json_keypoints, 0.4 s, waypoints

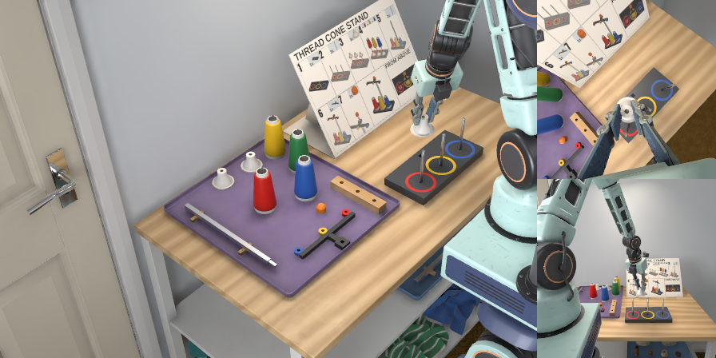R 435 -261 185, 28 -18 -94, -53 -85 0, 23. Base. Camera -394 1028 1287, 56 -52 -65, -72 -69 -7
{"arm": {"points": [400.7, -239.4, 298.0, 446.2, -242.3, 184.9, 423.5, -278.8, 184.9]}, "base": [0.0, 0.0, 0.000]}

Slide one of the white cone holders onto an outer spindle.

{"arm": {"points": [366.4, -348.3, 296.9, 407.5, -364.3, 183.7, 380.7, -390.9, 184.0]}, "base": [-0.1, -0.2, 0.000]}
